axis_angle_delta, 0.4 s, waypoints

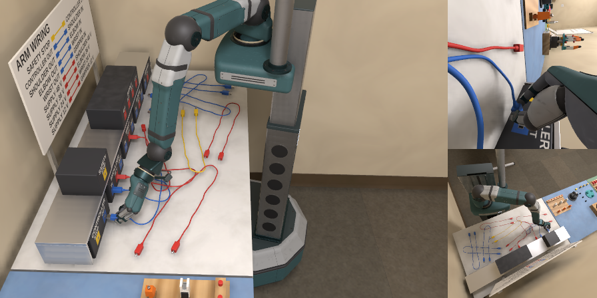R 329 597 832, 64 26 -73, -30 95 7, 2, tips 15 34 124, 16 58 125, 7 45 62. Base. Camera -164 1292 1814, 18 -73 -66, -97 -25 1

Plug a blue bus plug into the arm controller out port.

position: 0.6 0.1 0.0; rotation: 0.78 -0.05 -0.62 0.5; gripper: 0.0; thumb: 0.6 3.2 -1.5; index: 0.7 -3.3 -1.8; middle: 0.0 -0.1 0.0
base: 0.0 0.0 0.0
